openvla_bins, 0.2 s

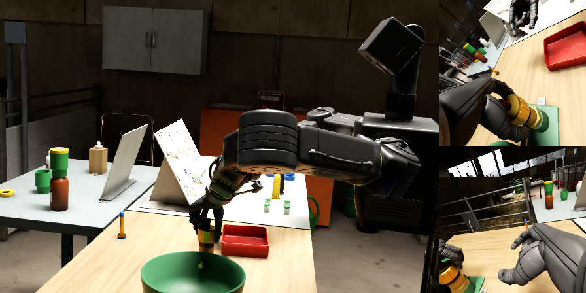R 2 133 1348, -31 69 -65, -94 -12 32, 27, tips 12 12 104, 12 66 105, 5 36 62, -8 33 56, -18 33 50. L -27 209 1177, -5 98 17, 58 17 -80, 53, tips 13 -6 105, 20 -71 105, 5 -72 105, -8 -34 55, -18 -33 50. Base. Camera 1339, 6 -98 -18

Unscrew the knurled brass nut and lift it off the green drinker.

128 128 128 128 128 128 85 128 128 128 128 128 128 128 128 128 128 128 128 128 128 128 127 128 128 124 189 140 166 128 128 128 128 128 128 128 128 128 128 128 128 128 128 128 128 128 128
